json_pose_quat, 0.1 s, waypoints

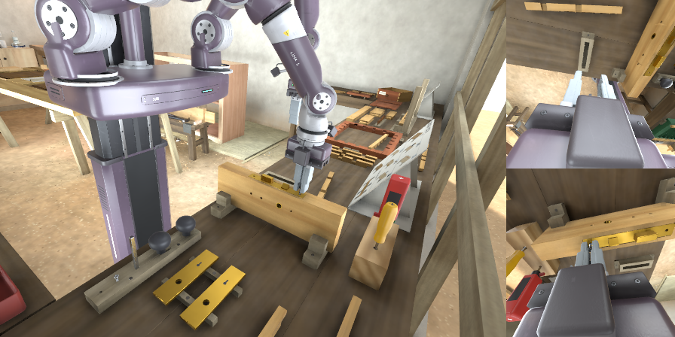R 462 85 171, -2 1 -100, -100 0 2, 8. L 333 288 277, 1 0 -100, 0 -100 0, 34. Base. Camera 668 -473 504, -48 75 -45, 82 57 7
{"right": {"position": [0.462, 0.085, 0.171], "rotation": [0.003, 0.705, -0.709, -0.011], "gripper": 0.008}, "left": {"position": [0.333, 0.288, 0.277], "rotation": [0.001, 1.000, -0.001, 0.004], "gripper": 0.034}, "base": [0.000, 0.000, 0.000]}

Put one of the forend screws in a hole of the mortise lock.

{"right": {"position": [0.462, 0.084, 0.166], "rotation": [0.002, 0.705, -0.709, -0.011], "gripper": 0.000}, "left": {"position": [0.332, 0.288, 0.277], "rotation": [0.004, 1.000, 0.000, 0.005]}}
